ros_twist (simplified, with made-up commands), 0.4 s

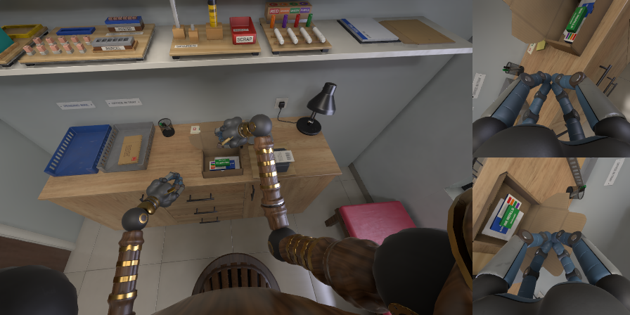R 699 12 1093, 51 50 -70, 86 -21 47, 8, tips 0 -12 178, 10 1 178, 0 16 177, -10 1 178. L 551 244 969, 81 -29 -50, -37 -92 -7, 7, tips 0 14 179, 13 0 179, 0 -13 180, -13 0 180. Base. Head -5 55. Camera 106 -5 1754, 57 -5 -82, -9 -100 0

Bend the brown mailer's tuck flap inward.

right_twist: {linear: {x: 0.005, y: -0.005, z: 0.097}, angular: {x: 0.78, y: 0.18, z: -0.95}}
right_gripper: {position: 0.000}
right_thumb: {thumb_x: 0.000, thumb_y: -0.018, thumb_z: 0.010}
right_index: {index_x: 0.029, index_y: -0.002, index_z: 0.018}
right_middle: {middle_x: 0.000, middle_y: 0.007, middle_z: 0.015}
right_ring: {ring_x: -0.030, ring_y: -0.001, ring_z: 0.016}
left_twist: {linear: {x: 0.000, y: 0.000, z: 0.000}, angular: {x: 0.00, y: 0.00, z: 0.00}}
left_gripper: {position: 0.005}
left_thumb: {thumb_x: 0.000, thumb_y: 0.000, thumb_z: 0.000}
left_index: {index_x: 0.000, index_y: 0.000, index_z: 0.000}
left_middle: {middle_x: 0.000, middle_y: 0.000, middle_z: 0.000}
left_ring: {ring_x: 0.000, ring_y: 0.000, ring_z: 0.000}
cmd_vel: {linear: {x: 0.000, y: 0.000}, angular: {z: 0.000}}
head: {pan: 0.00, tilt: 0.00}
